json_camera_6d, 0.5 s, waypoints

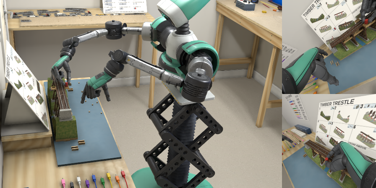R -355 -55 1816, 36 92 -15, -80 22 -56, 3, tips 15 34 124, 16 58 125, 7 44 67, -10 42 59, -22 40 54. L -193 25 1635, -6 89 46, 96 -8 28, 67, tips 16 9 124, 15 -103 124, 6 -43 74, -10 -40 66, -22 -39 60. Base. Camera 981, 6 -89 -46
{"right": {"position": [-0.355, -0.055, 1.816], "rotation": [0.482, -0.325, -0.813, -0.797, 0.223, -0.562], "gripper": 0.003, "thumb": [0.015, 0.034, 0.124], "index": [0.016, 0.058, 0.125], "middle": [0.007, 0.044, 0.067], "ring": [-0.010, 0.042, 0.059], "little": [-0.022, 0.040, 0.054]}, "left": {"position": [-0.193, 0.025, 1.635], "rotation": [-0.286, -0.453, 0.844, 0.956, -0.081, 0.281], "gripper": 0.067, "thumb": [0.016, 0.009, 0.124], "index": [0.015, -0.103, 0.124], "middle": [0.006, -0.043, 0.074], "ring": [-0.010, -0.040, 0.066], "little": [-0.022, -0.039, 0.060]}, "base": [0.000, 0.000, 0.000]}

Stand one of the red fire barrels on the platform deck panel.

{"right": {"position": [-0.355, -0.052, 1.817], "rotation": [0.482, -0.325, -0.813, -0.797, 0.223, -0.562], "gripper": 0.000, "thumb": [0.015, 0.039, 0.122], "index": [0.017, 0.053, 0.125], "middle": [0.007, 0.044, 0.067], "ring": [-0.010, 0.042, 0.060], "little": [-0.021, 0.040, 0.054]}, "left": {"position": [-0.193, 0.025, 1.635], "rotation": [-0.286, -0.453, 0.844, 0.956, -0.081, 0.281], "gripper": 0.067, "thumb": [0.016, 0.009, 0.124], "index": [0.015, -0.103, 0.125], "middle": [0.006, -0.043, 0.074], "ring": [-0.010, -0.040, 0.066], "little": [-0.022, -0.039, 0.059]}, "base": [0.000, 0.000, 0.000]}
